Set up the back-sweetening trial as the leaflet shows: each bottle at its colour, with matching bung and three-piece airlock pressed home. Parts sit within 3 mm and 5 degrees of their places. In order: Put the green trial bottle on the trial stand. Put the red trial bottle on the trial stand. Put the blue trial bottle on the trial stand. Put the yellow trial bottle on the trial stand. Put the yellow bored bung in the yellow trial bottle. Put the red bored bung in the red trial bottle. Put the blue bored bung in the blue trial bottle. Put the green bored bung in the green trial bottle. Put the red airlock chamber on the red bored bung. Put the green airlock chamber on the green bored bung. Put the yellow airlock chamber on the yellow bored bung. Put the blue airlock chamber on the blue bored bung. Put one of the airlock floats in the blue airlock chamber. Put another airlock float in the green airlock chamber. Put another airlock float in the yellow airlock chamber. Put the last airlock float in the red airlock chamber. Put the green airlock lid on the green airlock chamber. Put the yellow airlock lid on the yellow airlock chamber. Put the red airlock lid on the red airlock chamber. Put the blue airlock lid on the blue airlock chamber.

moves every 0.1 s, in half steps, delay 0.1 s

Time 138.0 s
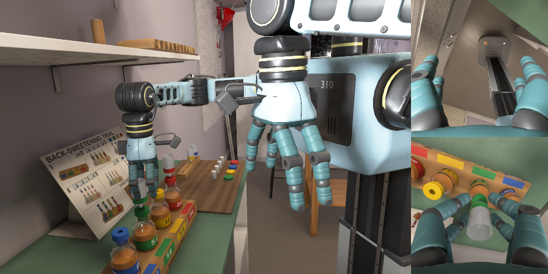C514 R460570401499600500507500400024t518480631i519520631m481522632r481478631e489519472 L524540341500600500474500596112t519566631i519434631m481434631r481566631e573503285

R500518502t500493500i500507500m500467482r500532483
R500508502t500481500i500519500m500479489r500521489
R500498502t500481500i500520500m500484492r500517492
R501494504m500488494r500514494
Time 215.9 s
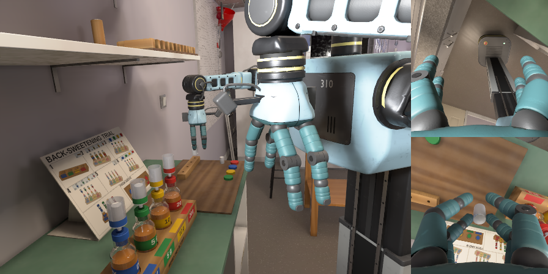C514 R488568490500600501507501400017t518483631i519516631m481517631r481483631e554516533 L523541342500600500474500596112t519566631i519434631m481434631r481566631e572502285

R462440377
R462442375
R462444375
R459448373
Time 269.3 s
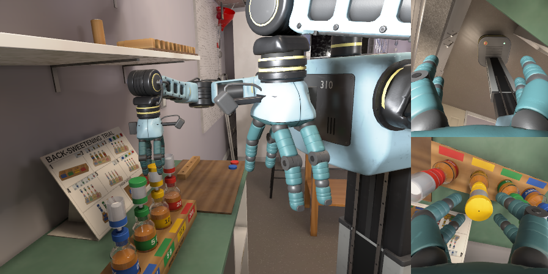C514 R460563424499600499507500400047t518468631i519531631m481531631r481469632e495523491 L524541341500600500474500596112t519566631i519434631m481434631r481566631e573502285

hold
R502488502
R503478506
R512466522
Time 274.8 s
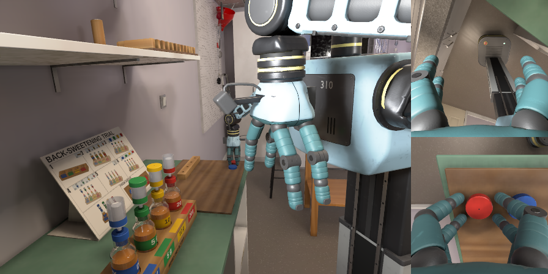C514 R529617575500600500477500403042t518471631i519529631m481529631r481471631e574519531 L524540342500600500474500596112t519566631i519434631m481434631r481566631e572503286

Rt500506500i500494500m500494500r500506500
Rt500512500i500488500m500488500r500512500
Rt500512500m500488500r500512500
Rt500511500i500488500m500488500r500512500
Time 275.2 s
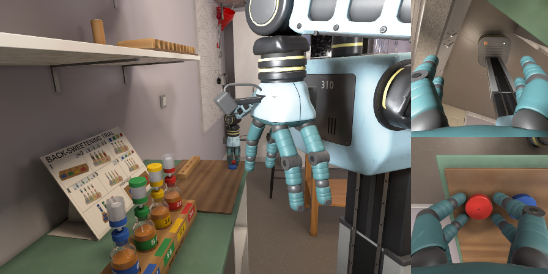C514 R529617575500600500477500403033t518476631i519525631m481525631r481475631e574519531 L524541342500600500474500596112t519566631i519434631m481434631r481566631e572503286

R502504500t500504499i500494498m500494498r500506498
Rt500507497i500488495m500487495r500513495
Rt500510495i500483492m500482492r500518492
Rr500517493
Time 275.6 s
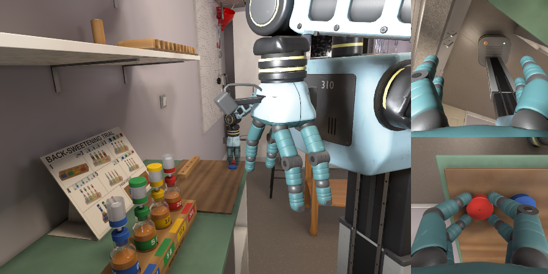C514 R529617575500600500477500403021t519482631i519519631m481520631r481481631e574519531 L524541341500600500474500596112t519566631i519434631m481434631r481566631e572503286

Ri500485494
Rm500485494r500515494
hold
hold
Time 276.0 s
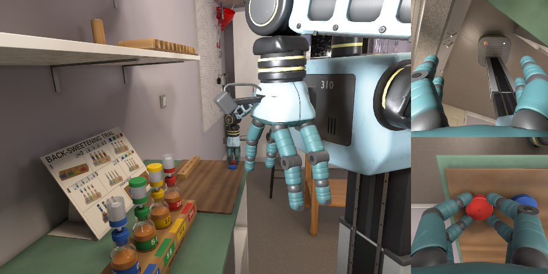C514 R529617575500600500477500403019t519483630i519517630m481518630r481482630e574519531 L524541342500600500474500596112t519566631i519434631m481434631r481566631e572503286

R502490500
R499478494
R489460476
R478448447e527464491
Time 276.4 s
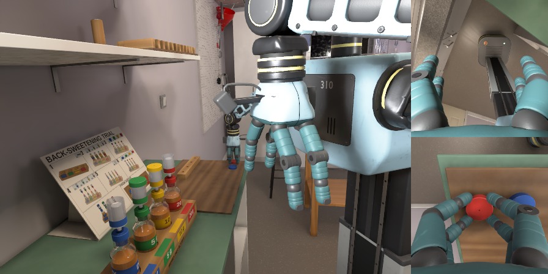C514 R529616575500600500477500403019t519483630i519517630m481518630r481482630e575518531 L524540342500600500474500596112t519566631i519434631m481434631r481566631e572503286

R464440419e527462491
R454438399e524460489
R448438388e517464491
R445438382500498502500
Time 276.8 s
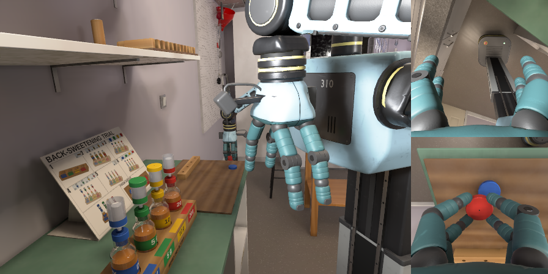C514 R523606562500600501476501403019t519483630i519517630m481518630r481482630e579512529 L524541342500600500474500596112t519566631i519434631m481434631r481566631e572502285

R442440379
R442440379498496502500
R444442376498496502500e490484500
R444442376498496502500e484492503
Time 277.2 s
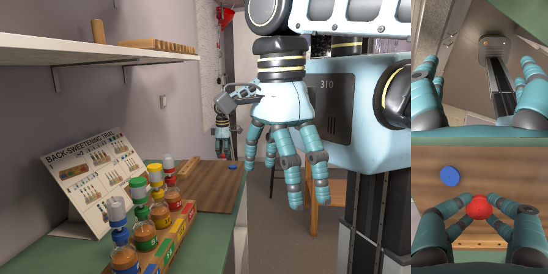C514 R513597543499600501478501403019t519483630i519517630m481518630r481482630e580506528 L524541342500600500474500596112t519566631i519434631m481434631r481566631e572502286

R443442375499494504500e479498506
R444442376499490506500e475506509
R444442376500484510500
R446442378499478515500
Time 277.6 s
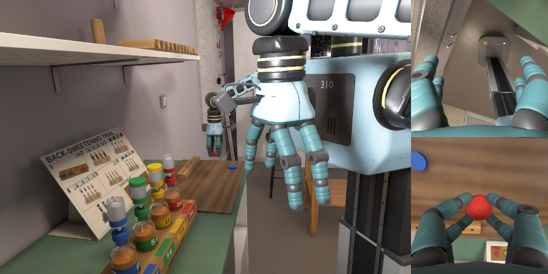C514 R503587523497600502482501402019t519483630i519517630m481518630r481482630e577505529 L524541342500600500474500596112t519566631i519434631m481434631r481566631e572502286

R446444378499474518500
R446444378500472520500
R446444378499474518500
R444440378499478515500
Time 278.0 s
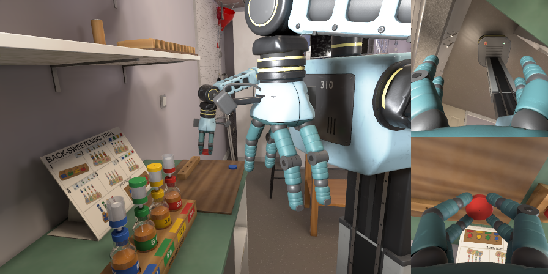C514 R494578503487599502495501400019t519483630i519517630m481518630r481482630e571507531 L524541342500600500474500596112t519566631i519434631m481434631r481566631e572502286

R444438380498484511500
R444436380498490509500
R445434382497492507500
R444436380
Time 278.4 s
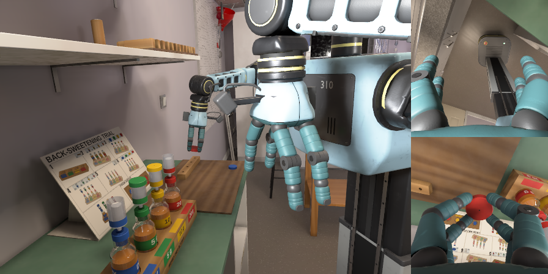C514 R484568484481598500504501400019t519483630i519517630m481518630r481482630e556511533 L523541342500600500474500596112t519566631i519434631m481434631r481566631e572502286

R446440378
R444448376498498502500i501486494m501485494r501515494
R444462380i501486494m501485494r501515494e355532434
R448474390i501486494m501485494r501515494e374522429
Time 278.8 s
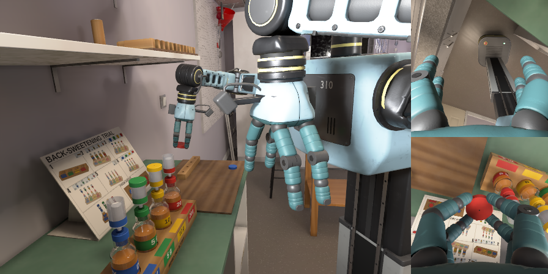C514 R474559464480598499506500400019t519483630i519517630m481518630r481482630e532518528 L523541342500600500474500596112t519566631i519434631m481434631r481566631e572502286

R459490406i501486495m501485495r501515495
R469500424i501486495m501485495r501515495
R481504453i501486495m501485494r501515494
Ri502486495m502485494r502515494
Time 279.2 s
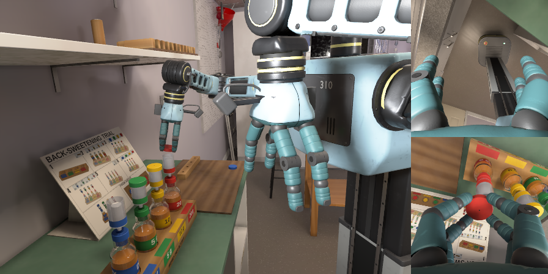C514 R467557449480598499506500400019t519483630i519518630m481518630r481482630e514521517 L523541341500600500474500596112t519566631i519434631m481434631r481566631e572502285

Ri502486495m502485494r502515494
Ri502486495m502485494r502515494
Ri502486495m502485494r502515494
Ri502486495m502485494r502515494
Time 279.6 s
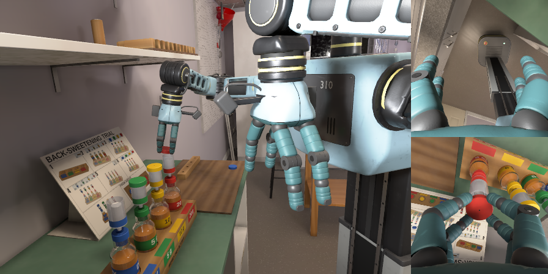C514 R466558448479598499506500400019t519483630i519518630m481518630r481482630e511521515 L524541342500600500474500596112t519566631i519434631m481434631r481566631e573502285

Ri502485494m502485494r502515494
Ri502485494m502485494r502515494
Rt499508497i502486495m502485494r502515494
R504498501i502486495m502485494r502515494
Ri502486495m502485494r502515494
Ri502486494m502485494r502515494
Ri502486494m502485494r502515494
Ri502486495m502485494r502515494
Ri502486495m502485494r502515494
R504502501i502486495m502485494r502515494
R508504500i502486495m502485494r502515494
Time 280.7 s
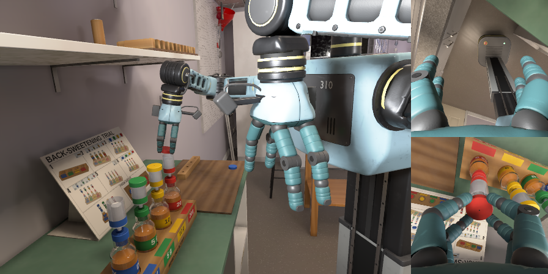C514 R466557448479598499506500400019t519483630i519518630m481518630r481482630e511521515 L524541342500600500474500596112t519566631i519434631m481434631r481566631e573502285

R513506502i502486495m502485494r502515494
R512508500i502486495m502485494r502515494
R508510500i502486495m502485494r502515494
R504512501i502486495m502485494r502515494
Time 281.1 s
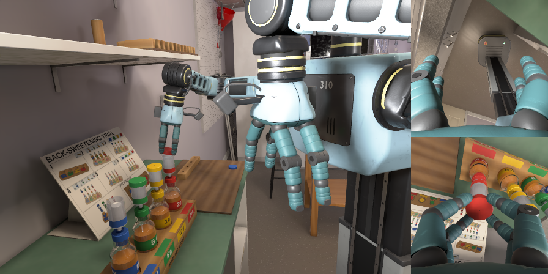C514 R468559448479598499507500400019t519483630i519518630m481518630r481482630e512522515 L524541342500600500474500596112t519566631i519434631m481434631r481566631e573502285

R498508500i502486495m502485494r502515494
R496506501i502486495m502485494r502515494
R496504501i502486495m502485494r502515494
R498504500499500494500i502486495m502485494r502515494
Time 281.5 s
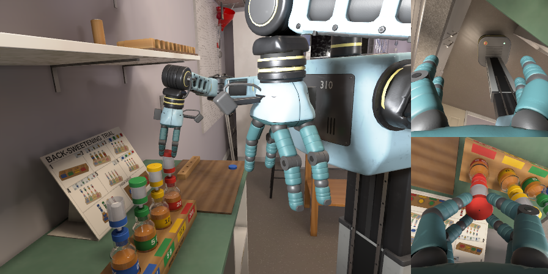C514 R467560448479598499506500400019t519483630i519518630m481518630r481482630e512522516 L524541342500600500474500596112t519566631i519434631m481434631r481566631e573502285

R498504500501500484500i503486495m503485494r503515494
R496504499501500473500i503486495m503485494r503515494
R496504499502500469500t498508497i503486495m503485494r503515494
R498504498503500471500i503486495m503485494r503515494
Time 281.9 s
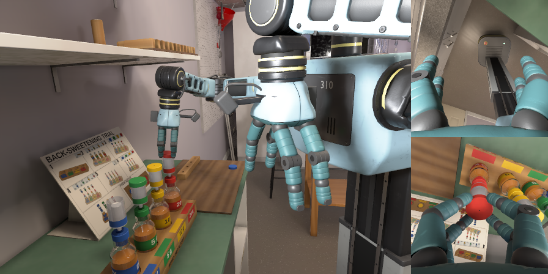C514 R467561448489599499506500400019t519483630i519518630m481518630r481482630e510523514 L524541342500600500474500596112t519566631i519434631m481434631r481566631e573502285

R500506500i503486495m503485494r503515494
R502506500i503486495m503485494r503515494
Ri503486495m503485494r503515494
Ri503486495m503485494r503515494
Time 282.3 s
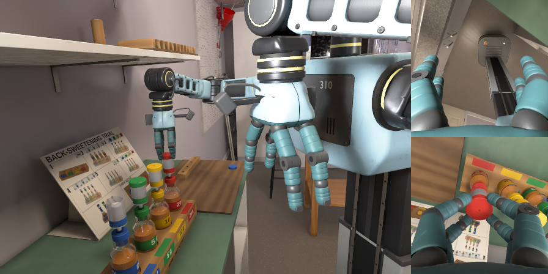C514 R466562448499600500506500400019t518482630i519518630m481518630r481482630e507523511 L523541342500600500474500596112t519566631i519434631m481434631r481566631e573502285

Ri503486495m503485494r503515494
Ri503486495m503485494r503515494
Ri503486495m503485494r503515494
Ri503486495m503485494r503515494
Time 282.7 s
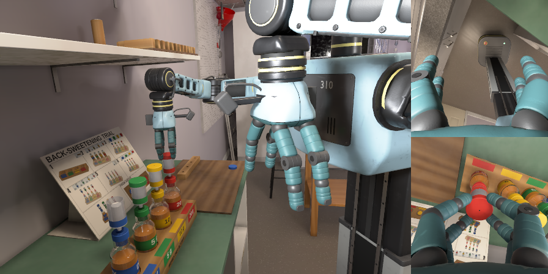C514 R466562448499600500506500400019t518482630i519518630m481518630r481482630e507523511 L524541342500600500474500596112t519566631i519434631m481434631r481566631e573502285

R502504500i503486495m503485494r503515494
R502508502i503486495m503485494r503515494
R502514502i503486495m503485494r503515494
R502518502i503486495m503485494r503515494
Ri503486495m503485494r503515494
